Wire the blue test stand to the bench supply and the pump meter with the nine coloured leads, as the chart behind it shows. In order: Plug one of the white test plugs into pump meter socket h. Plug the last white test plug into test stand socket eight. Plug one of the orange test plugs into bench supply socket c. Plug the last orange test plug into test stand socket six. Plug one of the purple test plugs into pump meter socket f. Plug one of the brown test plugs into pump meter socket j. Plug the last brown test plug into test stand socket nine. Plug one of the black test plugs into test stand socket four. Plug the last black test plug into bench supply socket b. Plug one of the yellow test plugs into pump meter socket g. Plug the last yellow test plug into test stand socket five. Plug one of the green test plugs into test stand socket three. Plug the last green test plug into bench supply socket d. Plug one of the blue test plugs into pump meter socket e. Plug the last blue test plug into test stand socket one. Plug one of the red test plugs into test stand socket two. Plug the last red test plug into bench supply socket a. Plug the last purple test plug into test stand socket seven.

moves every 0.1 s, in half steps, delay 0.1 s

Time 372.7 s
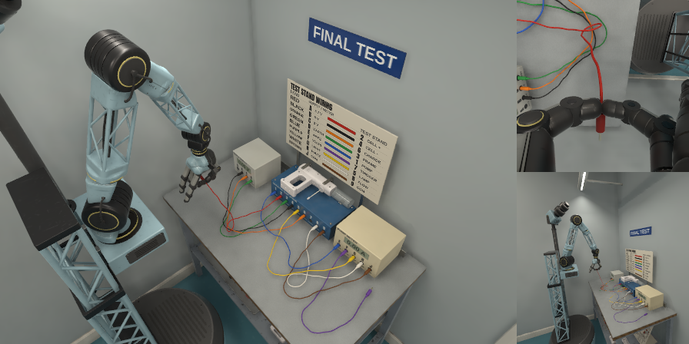C544 R436761509497600503423500436000t500487658i530608670m500508661r470596676e414595449

hold
hold
hold
R500500498
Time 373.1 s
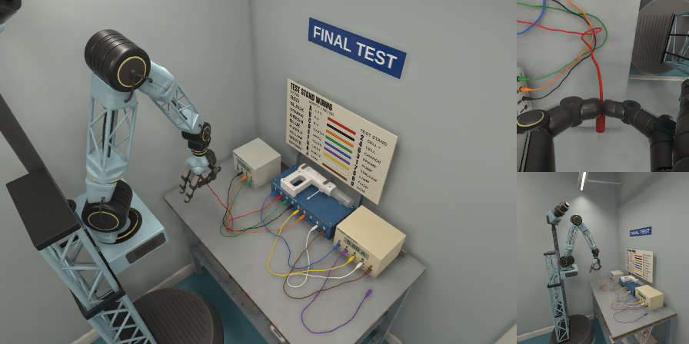C544 R436762509498600503423500436000t500487658i530608670m500508661r470596676e414595449

R498500498e506502494
R498502498e516506490
R498504498498498502500e524508485
R498504498e527510483
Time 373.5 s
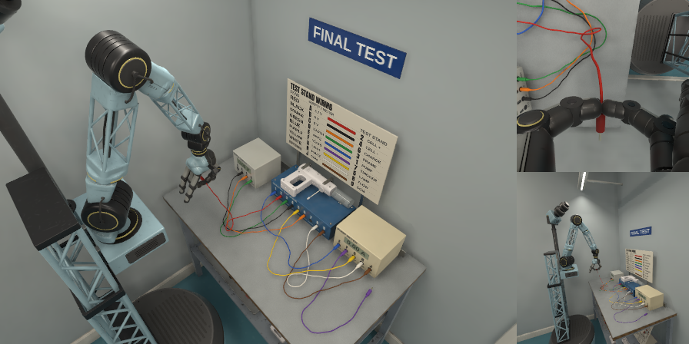C544 R436762509498600503423500436000t500487658i530608670m500508661r470596676e415596448

Re529510479
Re529510475
R502498500e527510475
R502496502502502498500e523510475
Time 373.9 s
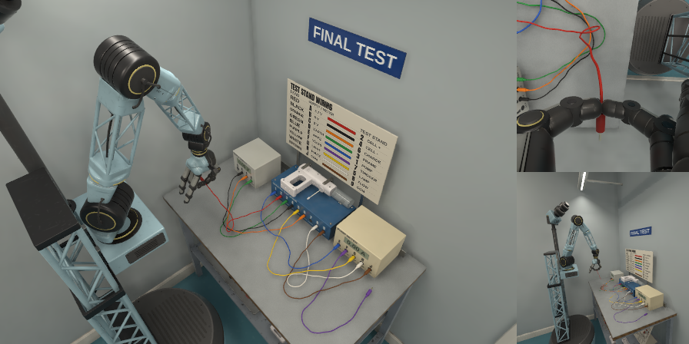C544 R435762509497600502424499435000t500487658i530608670m500508661r470596676e421598444

R502496504e519508479
R502498502e514506486
Re508504492
hold
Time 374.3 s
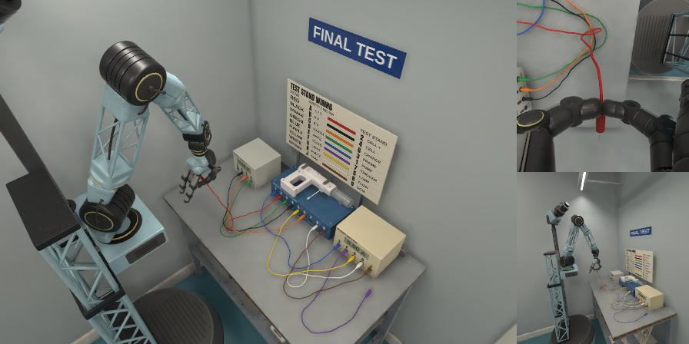C544 R436762509498600503423500436000t500487658i530608670m500508661r470596676e425599440

hold
hold
R502512510500506500500
R503526522500514500500
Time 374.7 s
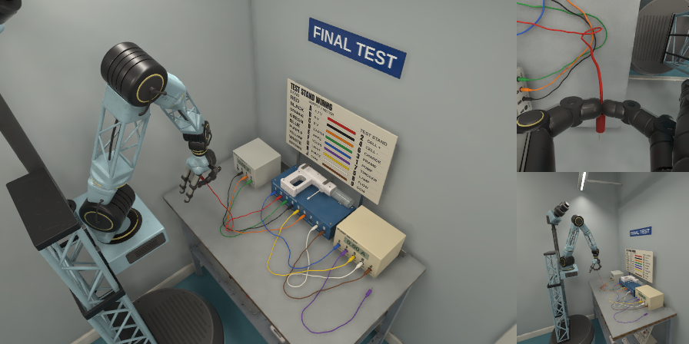C544 R436762509498600503423500436000t500487658i530608670m500508661r470596676e425599439

R505546538500522500500e558532548
R508558550500530500500e580550556
R510568558500536500500e590564563
R510572562500538498500e586570567
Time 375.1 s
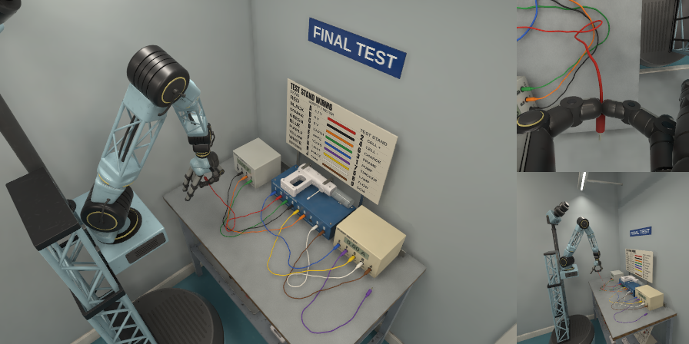C544 R437772518498600503413499451000t500487658i530608670m500508661r470596676e436606448

R510574564500538498500e580574570
R510574564500538498500e561568582
R510574566500540498500
R510574574500544498500
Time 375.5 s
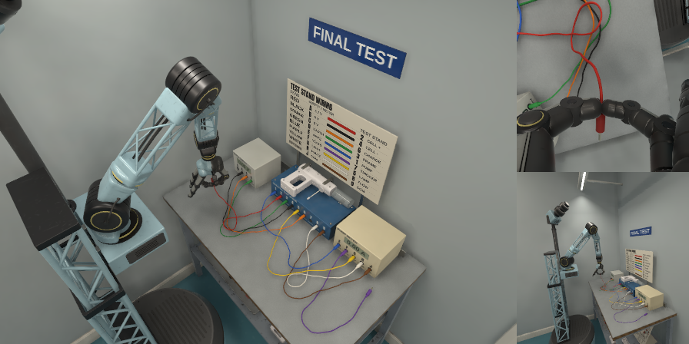C544 R440787531499600503403499476000t500487658i530608670m500508661r470596676e453621463

R513570582500550498500
R517562590500556498500
R517548596500560498500
R515532604500562498500
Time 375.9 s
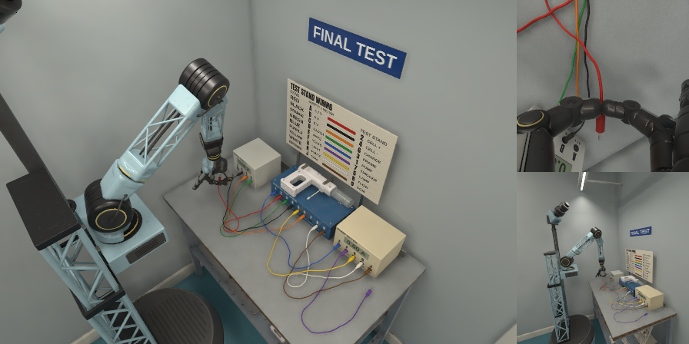C544 R442802548500600502401500513000t500487658i530608670m500507661r470596676e456633484

R517520608500566498500
R519512609502566500500e486540566
R517516608502564500500e488544562
R515532594500556500500e488550566
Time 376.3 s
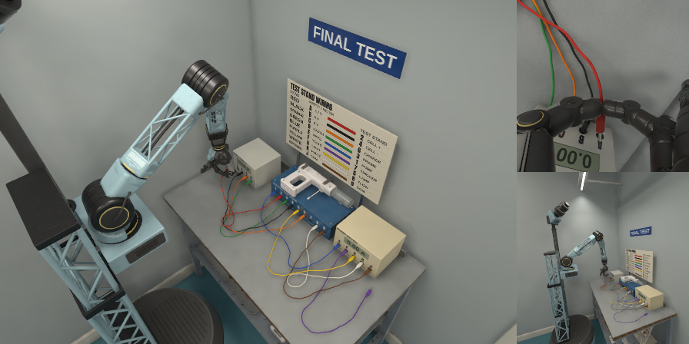C544 R446806570501600501418500557000t500487658i530608670m500507661r470596676e454642500

R512550576500546498500e488556566
R507564546502528498500e492554556
R505564520502512498500
R502548504
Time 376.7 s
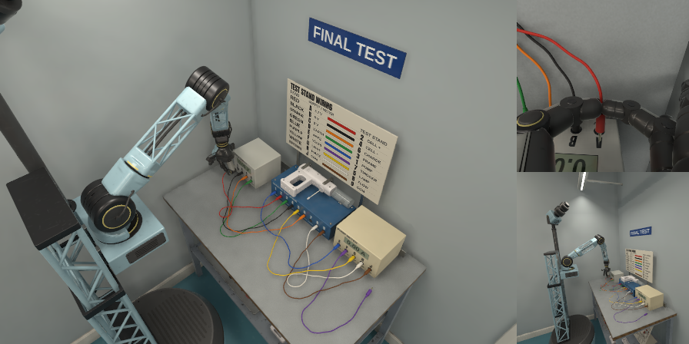C544 R447817583501600500437500578000t500487658i530608670m500507661r470596676e453653513

R500530500502500500500
R500512500
hold
R500500500
